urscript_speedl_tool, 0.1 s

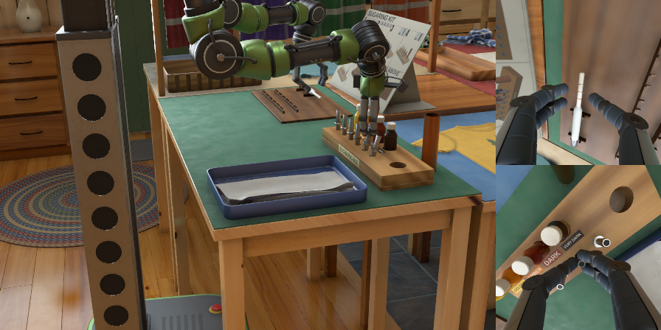R 285 493 1494, 0 100 0, -37 0 -93, 1, tips 0 -9 145, 12 7 147, -12 11 146. L 203 521 2061, 35 93 8, -91 36 -22, 30, tips 0 24 145, 12 -23 147, -12 -24 146. Base. Camera 1389, -1 36 93, 100 3 0

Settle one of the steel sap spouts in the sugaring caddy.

speedl(in_tool([-0.023, -0.003, -0.001, 0.00, 0.00, 0.00]), a=5) # right
rq_move(255) # right
set_thumb([0.000, 0.000, 0.000]) # right
set_index([0.000, 0.000, 0.000]) # right
set_middle([0.000, 0.000, 0.000]) # right
speedl(in_tool([0.000, 0.000, 0.000, 0.00, 0.00, 0.00]), a=5) # left
rq_move(194) # left
set_thumb([0.000, 0.000, 0.000]) # left
set_index([0.000, 0.000, 0.000]) # left
set_middle([0.000, 0.000, 0.000]) # left
set_base([0.000, 0.000, 0.00])
